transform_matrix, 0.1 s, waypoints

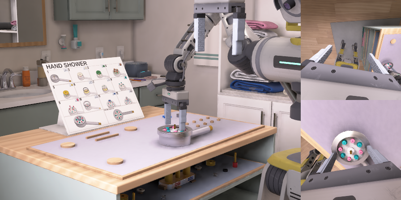R 145 -462 78, 1 0 -100, -15 -99 0, 96. L 401 44 378, 0 0 -100, 0 -100 0, 110. Base. Camera 1066 803 442, -54 -83 -18, -84 54 0
right matrix: 0.989 -0.149 0.005 0.145 -0.149 -0.989 0.000 -0.462 0.005 0.000 -1.000 0.078; gripper: 0.096
left matrix: 1.000 0.000 0.000 0.401 0.000 -1.000 0.000 0.044 0.000 0.000 -1.000 0.378; gripper: 0.110
base: 0.000 0.000 0.000

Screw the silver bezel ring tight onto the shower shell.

right matrix: 0.984 -0.176 0.004 0.145 -0.176 -0.984 0.001 -0.461 0.004 -0.002 -1.000 0.066
left matrix: 1.000 0.000 0.000 0.401 0.000 -1.000 0.000 0.044 0.000 0.000 -1.000 0.377
base: 0.000 0.000 0.001
